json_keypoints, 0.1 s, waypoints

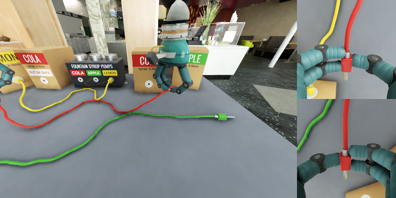R 486 -71 805, 6 -7 -100, 75 66 0, 9, tips 0 -15 130, 12 11 130, -12 11 131. L 482 489 815, 6 8 -100, -90 43 -2, 7, tips 0 14 129, 12 -9 129, -12 -12 131. Base. Head 0 32. Camera 189 0 959, 85 0 -53, 0 -100 0
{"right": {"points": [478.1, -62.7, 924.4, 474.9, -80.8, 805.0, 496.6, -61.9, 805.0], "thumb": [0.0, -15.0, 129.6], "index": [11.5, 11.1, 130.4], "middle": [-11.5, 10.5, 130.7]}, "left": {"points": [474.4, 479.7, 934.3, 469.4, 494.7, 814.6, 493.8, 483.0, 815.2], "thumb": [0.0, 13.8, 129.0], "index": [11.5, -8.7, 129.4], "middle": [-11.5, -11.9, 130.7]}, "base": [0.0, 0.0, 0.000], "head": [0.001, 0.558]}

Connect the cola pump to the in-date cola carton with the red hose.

{"right": {"points": [483.5, -42.3, 928.4, 486.5, -56.1, 808.8, 498.5, -40.1, 808.9], "thumb": [0.0, 3.4, 116.7], "index": [11.5, -3.9, 121.2], "middle": [-11.5, -4.7, 121.3]}, "left": {"points": [496.1, 432.3, 931.6, 497.7, 445.3, 811.8, 512.9, 432.3, 812.3], "thumb": [0.0, -4.3, 116.6], "index": [11.5, 4.4, 121.1], "middle": [-11.5, 6.2, 120.2]}, "base": [-0.4, -0.1, 0.000], "head": [-0.003, 0.552]}
